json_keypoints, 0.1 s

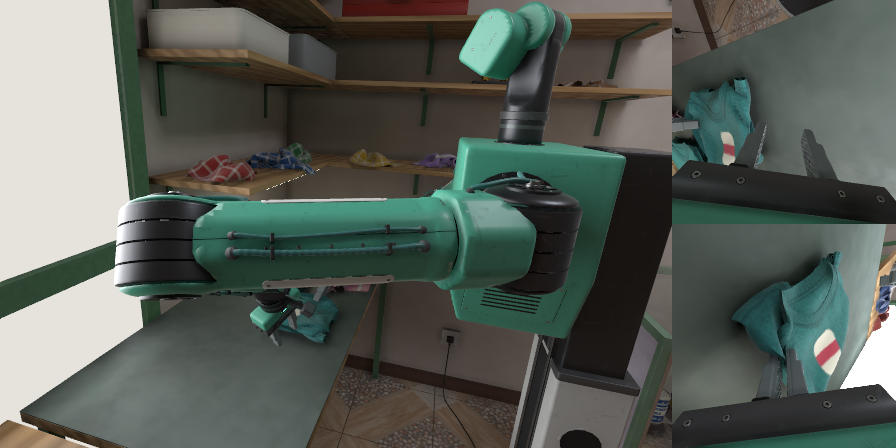R 495 -264 840, 24 69 -68, 3 70 72, 7. L 486 8 886, -2 -45 -89, 38 83 -42, 44. Base. Camera 178 726 1387, 25 -93 -28, -96 -28 5
{"right": {"points": [466.3, -346.5, 921.9, 494.3, -273.2, 830.1, 495.1, -254.1, 849.6]}, "left": {"points": [488.9, 61.9, 993.9, 498.2, 34.6, 873.1, 474.2, -17.8, 899.8]}, "base": [0.0, 0.0, 0.000]}

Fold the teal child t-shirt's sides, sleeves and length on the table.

{"right": {"points": [466.7, -346.8, 925.2, 494.3, -279.2, 828.3, 495.5, -253.2, 853.6]}, "base": [-0.2, 0.0, 0.000]}
